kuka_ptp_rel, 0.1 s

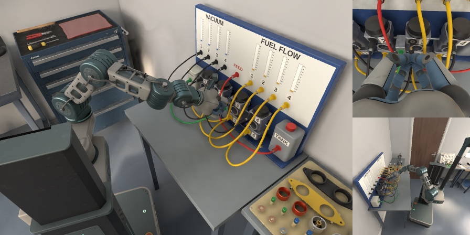R joints 9 116 40 77 -43 21 111, 75 -613 153, 26 -73 -63, -82 18 -55, 4, tips 0 -9 159, 10 0 160, 0 14 158, -14 0 157. Torso joints 549. Base. Camera -591 -283 800, 70 -14 -70, -26 -96 -7

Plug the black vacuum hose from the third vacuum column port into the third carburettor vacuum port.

PTP_REL {A1 0.43, A2 -1.00, A3 0.09, A4 -0.60, A5 0.75, A6 0.61, A7 0.51}
GRIP(0.0)
